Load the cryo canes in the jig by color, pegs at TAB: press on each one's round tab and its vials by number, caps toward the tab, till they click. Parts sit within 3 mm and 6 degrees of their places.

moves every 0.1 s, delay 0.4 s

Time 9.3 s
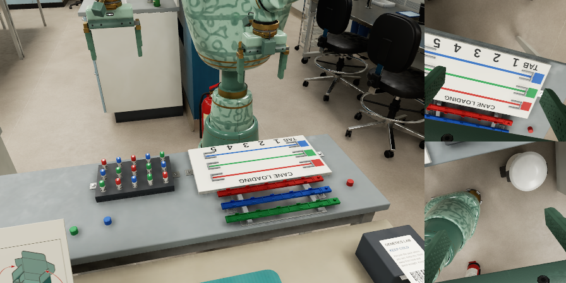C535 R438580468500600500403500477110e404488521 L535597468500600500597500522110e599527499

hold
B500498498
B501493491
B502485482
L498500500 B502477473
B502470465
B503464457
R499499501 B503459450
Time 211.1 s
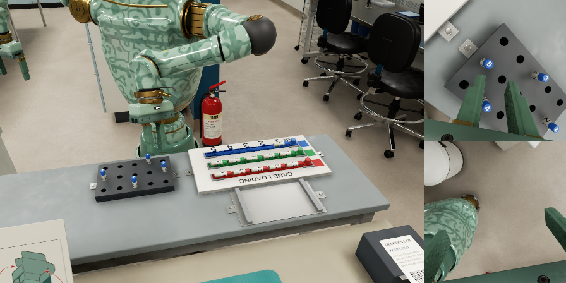C535 R319625538500600500408500540110e324531598 L458632428509591460425480437024e519561452

L464504490493512487500
L475503493494510489500
L487502496495507492500
L496501498497504496500
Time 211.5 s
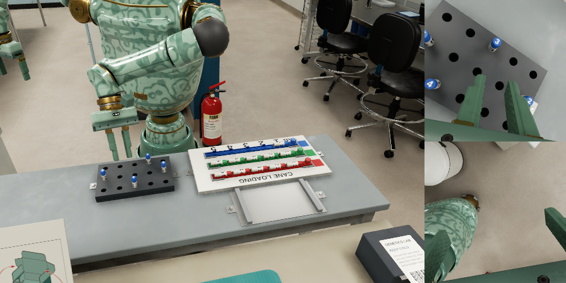C535 R319625538500600500408500540110e324531598 L437634422519583448412491453024e491562449

hold
hold
hold
L501504501
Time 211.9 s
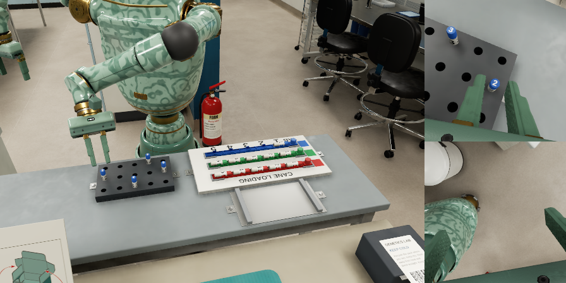C535 R319625538500600500408500540110e324531598 L427635419524575439407501465024e480564450

L501510501
L500514501
L500515501
L500512501
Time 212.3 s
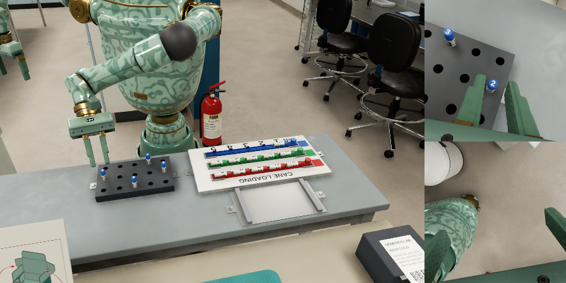C535 R319625538500600500408500540110e324531598 L427635419523575438406501465024e481564450

L501507500
hold
hold
hold
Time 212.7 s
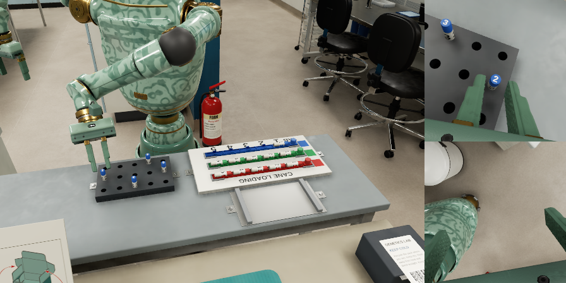C535 R319625538500600500408500540110e324531598 L428641419524575438406501465024e480568450

L500500501500500501476
hold
hold
hold
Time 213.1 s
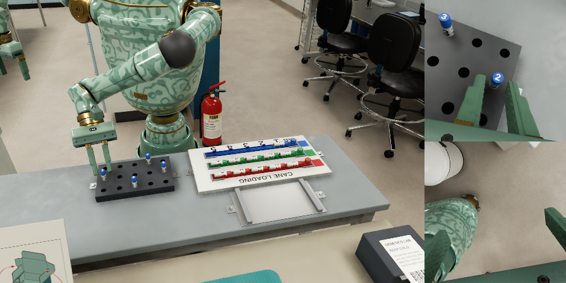C535 R319625538500600500408500540110e324531598 L428642419523575438406501465024e480569450

L500496500
L500490500
L500480500501499501500
L501470501502497503500
L506469502504494506500
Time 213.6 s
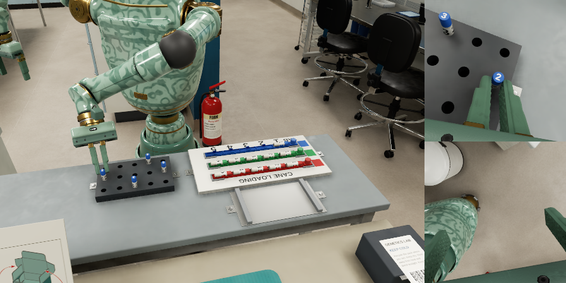C535 R319625538500600500408500540110e324531598 L428642419523575438406500465011e480569450

L515477504506491510500
L526487506507488514500
L536495510508487515500
L544499513508488514500
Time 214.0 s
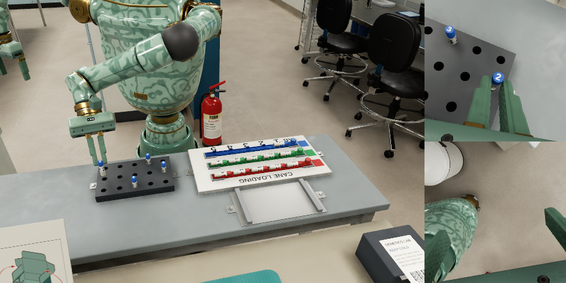C535 R319625538500600500408500540110e324531598 L428631420522578442408497461011e484562449

L548500515508488514500
L549500516508487514500
L550500516509487514500
L550500516509488514500
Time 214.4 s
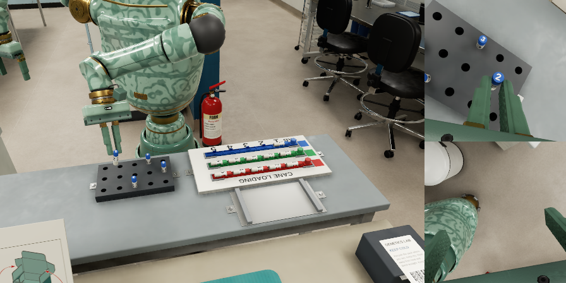C535 R319625538500600500408500540110e324531598 L442628423514587453418484445011e504559449

L551500516508488514500
L550500516508488514500
L550501516508487514500
L549501516508488514500
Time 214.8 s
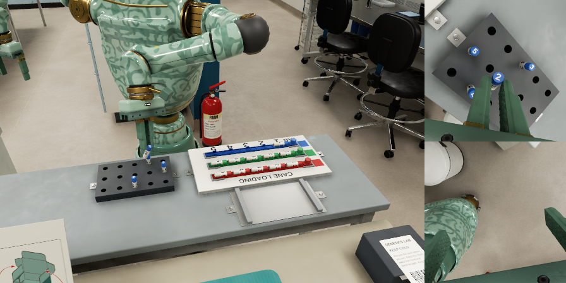C535 R319625538500600500408500540110e323531598 L463628430502594466433476430011e532562457

L549500516508488514500
L549500516508488514500
L549500516508488514500
L550502516508487514500
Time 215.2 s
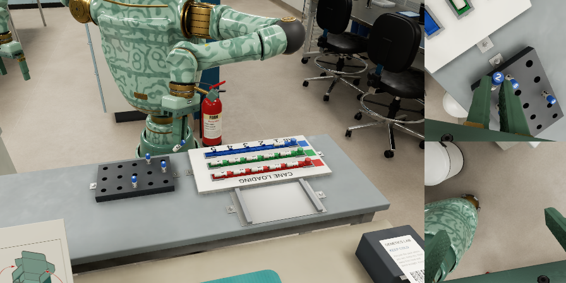C535 R319625538500600500408500540110e323531598 L483628436487596476453472416011e557569477

L549503516508488514500e514517558
L549506516508488514500e509519554
L549511516508488514500e504518548
L549515516508488514500
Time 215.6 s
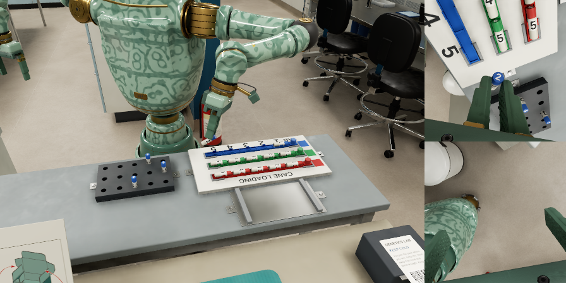C535 R319625538500600500408500540110e323531598 L504628442470594483474475407011e571576504

L549516516508488514500
L545516515508488514500
L538515513508488514500e497509519
L529512510507489512500
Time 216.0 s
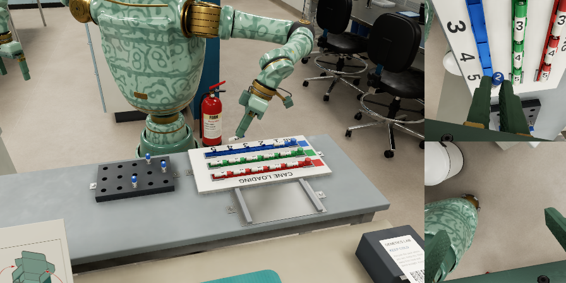C535 R319625538500600500408500540110e323531598 L525632449453587487496483402011e574583525

L517508506506492509500
L508505503504495505500
hold
L500500500500499501500
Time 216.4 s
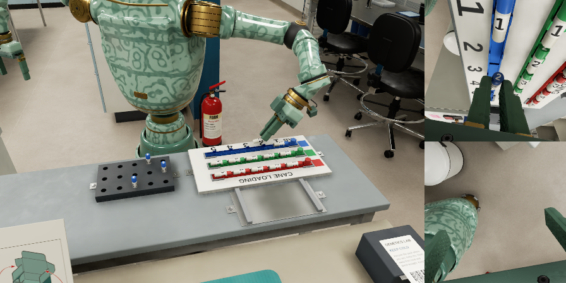C535 R319625538500600500408500540110e323530598 L541638454438578487515495401011e573587533

L500499500
L500499500500500500500
L500502500
L500506500
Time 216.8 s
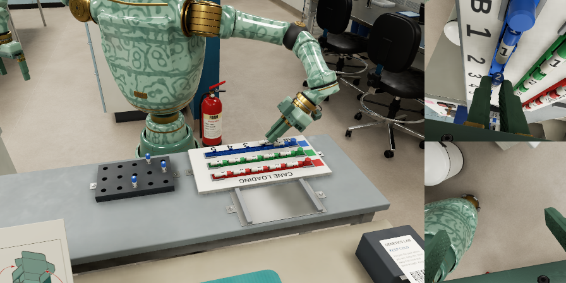C535 R319625538500600500408500540110e323530598 L543640455435575486520499402011e573587533

L500508500
L500507500
L499505500
L497503499
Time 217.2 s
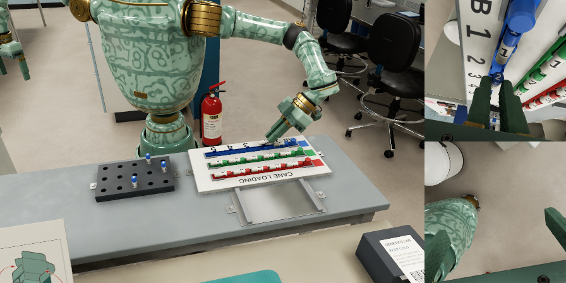C535 R319625538500600500408500540110e323530598 L543641455435575486520499402011e573587533

L497503500
L498503500
L500503501
L500502500
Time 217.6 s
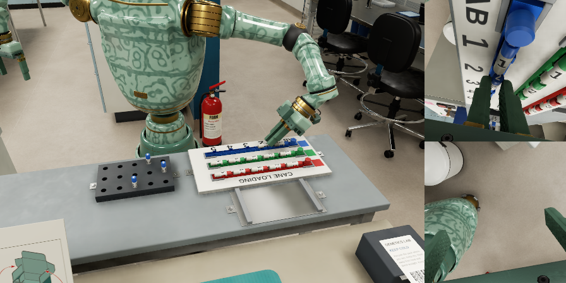C535 R319625538500600500408500540110e323530598 L543643454435575486520499402011e573588533

L500501500501500500512
hold
hold
hold
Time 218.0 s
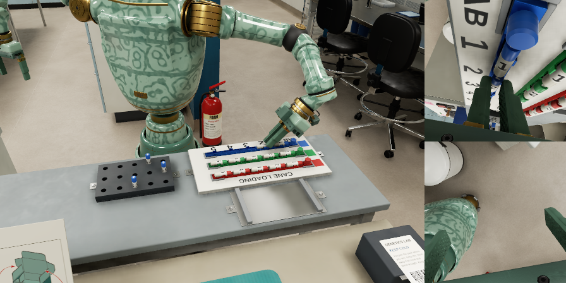C535 R319625538500600500408500540110e323530598 L542644454435575486520499402011e573588533

L500497501
L501493500
L501492500
L501494500
hold
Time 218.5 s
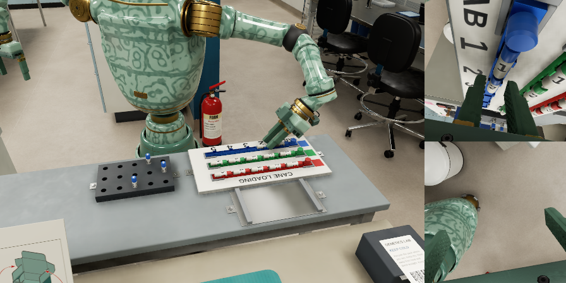C535 R319625538500600500408500540110e323530598 L542644454435575487520500402023e573588532

L500499500
L500500500499500500477
hold
hold
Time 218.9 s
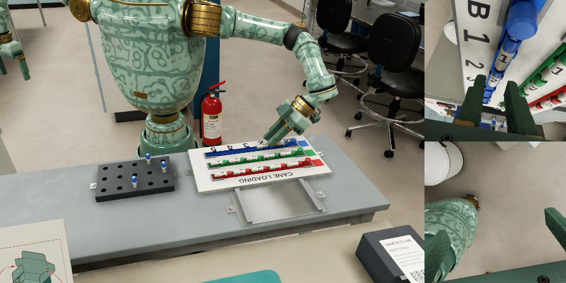C535 R319625538500600500408500540110e323530598 L543642454435575487520500402023e573587533

hold
hold
L499503500
L499506500501500499500
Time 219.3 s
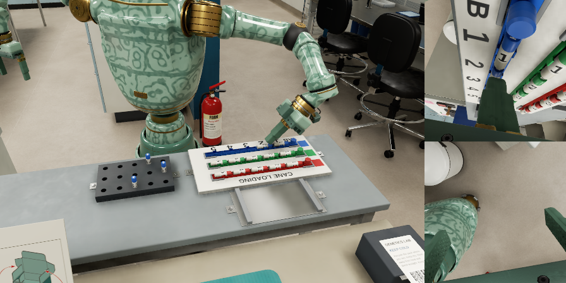C535 R319625538500600500408500540110e323530598 L543642454435575486520499402000e573587533

L498507500
L498509501501500498500
L498510501e499505501
L498511501
hold
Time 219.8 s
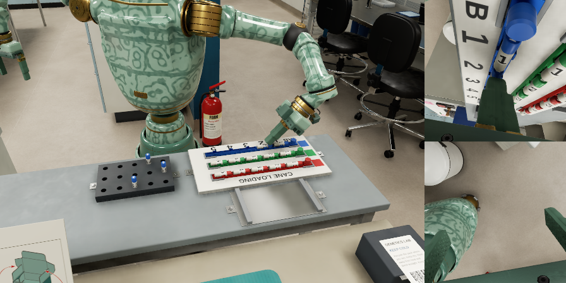C535 R319625538500600500408500540110e323530598 L542643454436575486520499402000e573587532

hold
hold
L499505501501500500500
L500498501501500501500
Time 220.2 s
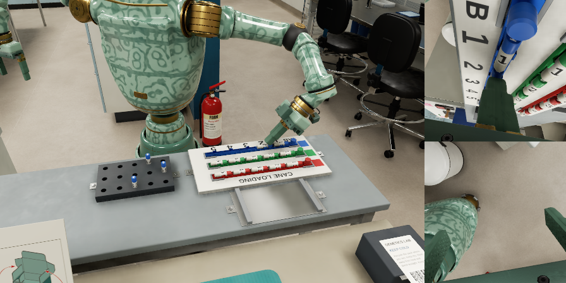C535 R319625538500600500408500539110e323531598 L542643454436576486520499402000e573588533

L500492501
L499484500499501499500
L496476499497504495500
L492473496495508491524e502492498
L485480492494510488500
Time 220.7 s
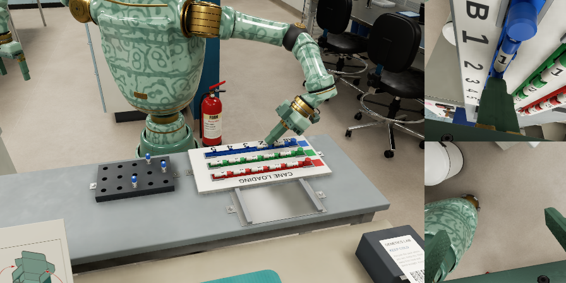C535 R319625538500600500408500540110e323531598 L542642454435575487520500402000e573587533

L477489489493511487500
L470496486493512487500
L465498484492512486500
L463499482492512486500
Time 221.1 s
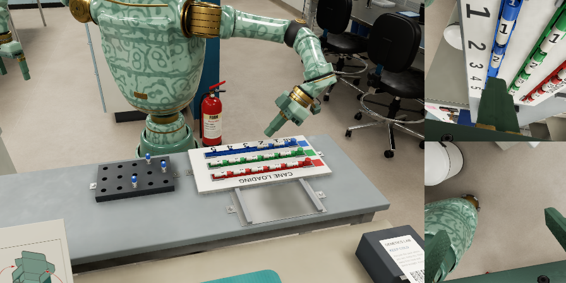C535 R319625538500600500408500540110e323531598 L540633453442580487512493401012e574584532

L461499482492512486500e497493464
L462500482493512487500e495493459
L461499482493512487500
L462499482492511486500
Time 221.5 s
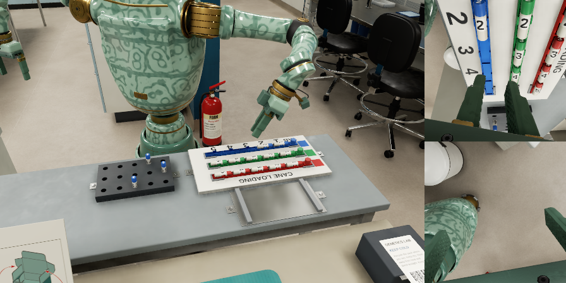C535 R319625538500600500408500540110e323531598 L527631447457589486493481402024e574580521

L462499483492511486500
L462499483492512487500
L462500482493512487500
L462500482493512487500
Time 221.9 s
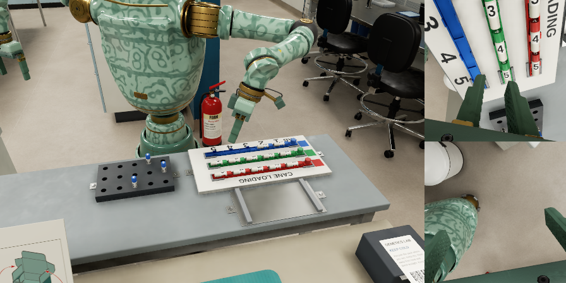C535 R319625538500600500408500540110e323531598 L511631440472595483471475407024e571576502

L461499482492512486500
L462499483492511486500
L461499483492511486500e456486457
L462500483492512487500e455487463
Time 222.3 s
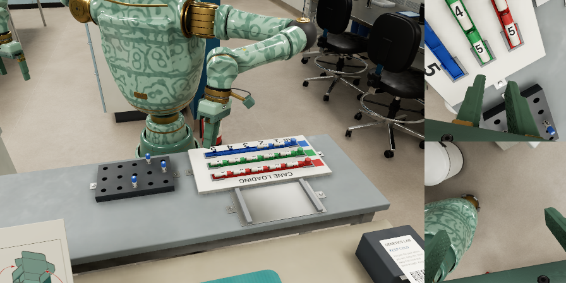C535 R319625538500600500408500540110e323531598 L494631432488596476451473417024e560570481

L463501483492512487500
L462503483492512486500
L462503483492512486500
L463504484492512487500
